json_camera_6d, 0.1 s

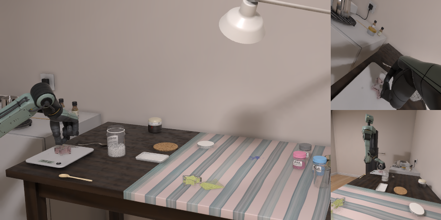R -382 129 1772, 4 95 31, 34 -31 89, 0, tips 23 47 128, 25 63 131, 8 53 79, -14 51 70. Camera 600, -1 -97 -24
{"arm": {"position": [-0.382, 0.129, 1.772], "rotation": [-0.939, -0.072, 0.337, 0.343, -0.308, 0.887], "gripper": 0.000, "thumb": [0.023, 0.047, 0.128], "index": [0.025, 0.063, 0.131], "middle": [0.008, 0.053, 0.079], "ring": [-0.014, 0.051, 0.070]}}

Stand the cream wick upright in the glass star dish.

{"arm": {"position": [-0.382, 0.139, 1.775], "rotation": [-0.938, -0.071, 0.339, 0.343, -0.310, 0.887], "gripper": 0.000, "thumb": [0.023, 0.049, 0.127], "index": [0.025, 0.060, 0.130], "middle": [0.008, 0.054, 0.078], "ring": [-0.014, 0.051, 0.070]}}
